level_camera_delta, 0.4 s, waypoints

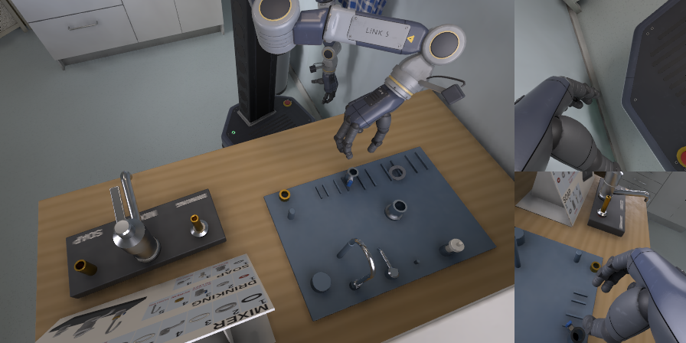R 223 534 366, 4 96 -27, -98 -1 -19, 39, tips 15 20 124, 24 74 125, 6 74 125, -10 40 66, -21 39 60. L 303 1070 1080, -28 87 40, -50 -49 72, 96, tips 15 12 123, 21 -106 124, 4 -106 125, -13 -107 122, -28 -104 102. Base. Camera 1505, 0 86 50, 100 0 0

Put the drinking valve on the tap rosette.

R521570515502500500500t500500500i500500500m500500500r500500501l500500501 L500500500 B500500500
